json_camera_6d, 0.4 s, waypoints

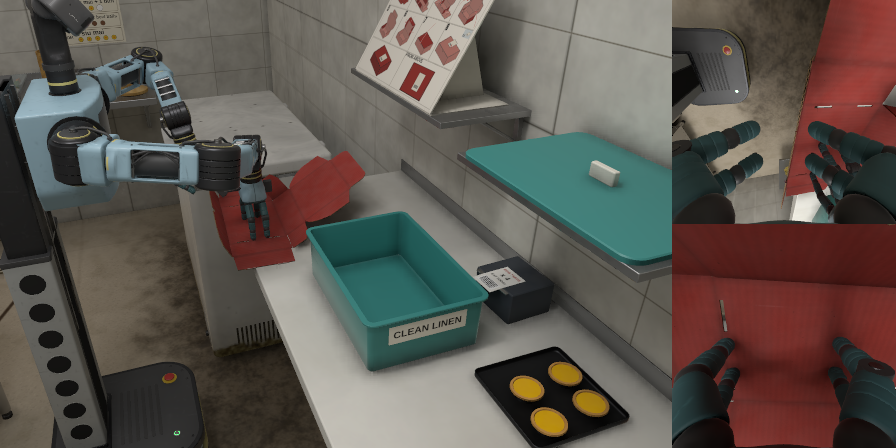R -220 0 1531, 2 87 49, -33 -45 83, 102, tips 19 -59 131, 19 59 131, -19 59 131, -19 -59 131. L -378 -95 1605, 26 91 32, 92 -34 21, 42, tips 19 29 113, 19 -29 113, -19 -29 113, -19 29 113. Base. Camera 1602, -1 -87 -48
{"right": {"position": [-0.220, 0.000, 1.531], "rotation": [-0.942, 0.177, -0.285, -0.335, -0.454, 0.826], "gripper": 0.102, "thumb": [0.019, -0.059, 0.131], "index": [0.019, 0.059, 0.131], "middle": [-0.019, 0.059, 0.131], "ring": [-0.019, -0.059, 0.131]}, "left": {"position": [-0.378, -0.095, 1.605], "rotation": [-0.297, -0.241, 0.924, 0.918, -0.338, 0.207], "gripper": 0.042, "thumb": [0.019, 0.029, 0.113], "index": [0.019, -0.029, 0.113], "middle": [-0.019, -0.029, 0.113], "ring": [-0.019, 0.029, 0.113]}, "base": [0.000, 0.000, 0.000]}

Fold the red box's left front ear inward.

{"right": {"position": [-0.221, 0.003, 1.533], "rotation": [-0.942, 0.176, -0.286, -0.336, -0.452, 0.826], "gripper": 0.100, "thumb": [0.018, -0.059, 0.131], "index": [0.019, 0.058, 0.131], "middle": [-0.019, 0.059, 0.132], "ring": [-0.019, -0.058, 0.132]}, "left": {"position": [-0.430, -0.100, 1.627], "rotation": [-0.286, 0.027, 0.958, 0.948, -0.141, 0.287], "gripper": 0.042, "thumb": [0.019, 0.029, 0.113], "index": [0.019, -0.028, 0.113], "middle": [-0.019, -0.028, 0.113], "ring": [-0.019, 0.029, 0.113]}, "base": [0.000, 0.000, 0.000]}
